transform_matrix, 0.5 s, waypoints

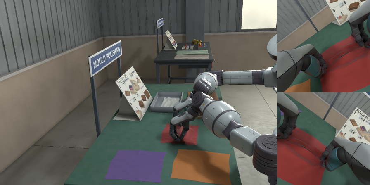R 731 17 20, 0 0 -100, 100 0 0, 0, tips 22 51 152, 30 68 154, 6 66 153. L 731 210 21, 0 0 -100, -100 0 0, 0, tips 20 -56 151, 30 -66 154, 6 -63 152. Base. Camera 627 1549 733, 22 -92 -31, -98 -21 -6
right matrix: -0.001 1.000 0.001 0.731 1.000 0.001 -0.004 0.017 -0.004 0.001 -1.000 0.020; gripper: 0.000; thumb: 0.022 0.051 0.152; index: 0.030 0.068 0.154; middle: 0.006 0.066 0.153
left matrix: 0.003 -1.000 0.002 0.731 -1.000 -0.003 -0.001 0.210 0.001 -0.002 -1.000 0.021; gripper: 0.000; thumb: 0.020 -0.056 0.151; index: 0.030 -0.066 0.154; middle: 0.006 -0.063 0.152
base: 0.000 0.000 0.000

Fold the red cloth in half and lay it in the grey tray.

right matrix: -0.001 1.000 -0.001 0.731 1.000 0.001 -0.006 0.017 -0.006 -0.001 -1.000 0.027; thumb: 0.024 0.069 0.145; index: 0.029 0.054 0.149; middle: 0.006 0.062 0.151
left matrix: 0.003 -1.000 0.002 0.731 -1.000 -0.003 -0.001 0.209 0.001 -0.002 -1.000 0.029; thumb: 0.023 -0.070 0.144; index: 0.029 -0.052 0.148; middle: 0.006 -0.060 0.151
